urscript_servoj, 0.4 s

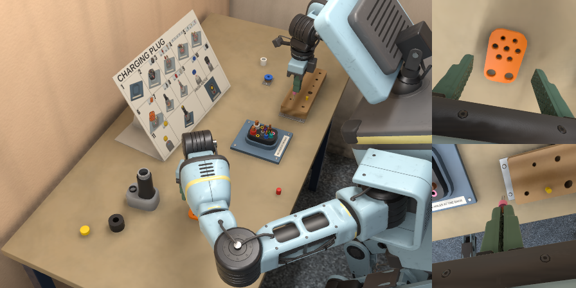R joints 127 40 -85 116 -79 97 -109, 435 -156 141, 0 -1 -100, 11 -99 1, 2. L joints 106 56 -76 105 -96 95 -27, 502 307 45, 0 -1 -100, 96 27 0, 76. Torso joints 386. Base. Camera 42 989 1091, 36 -60 -71, -86 -52 0
servoj([2.2195, 0.7008, -1.4886, 2.0292, -1.3847, 1.6919, -1.9100]) # right
rq_move(250) # right
servoj([1.8492, 0.9852, -1.3258, 1.8328, -1.6691, 1.6561, -0.4687]) # left
rq_move(80) # left
set_torso([0.386])
set_base([0.000, 0.000, 0.0000])

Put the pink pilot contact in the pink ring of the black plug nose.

servoj([2.2395, 0.4082, -1.5107, 1.8705, -1.3831, 1.6539, -1.7795]) # right
rq_move(255) # right
servoj([1.8541, 0.9863, -1.3227, 1.8352, -1.6662, 1.6598, -0.4676]) # left
set_torso([0.384])
